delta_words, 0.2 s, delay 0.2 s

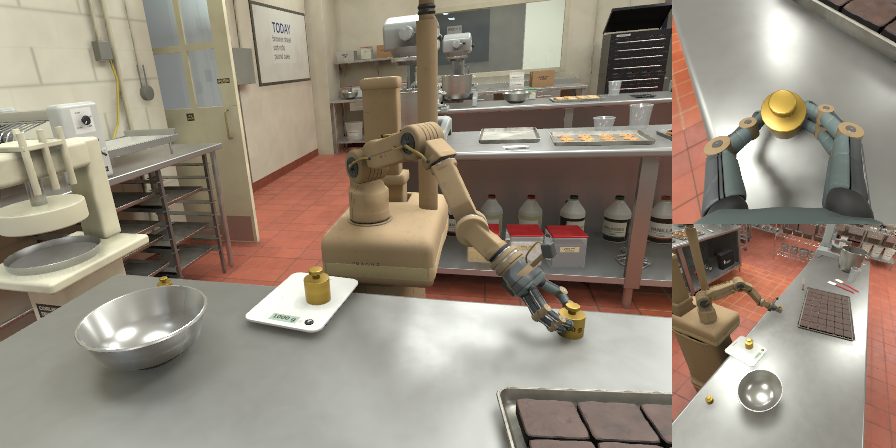R 369 437 674, 58 57 -59, -71 0 -70, 34, tips 0 -25 122, 10 24 123, -10 23 123. Camera 464, -3 33 95, 100 8 0

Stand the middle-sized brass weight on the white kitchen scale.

R left 8 up 52 near 2 cw 1 close 15t500527489i500478493m500478493
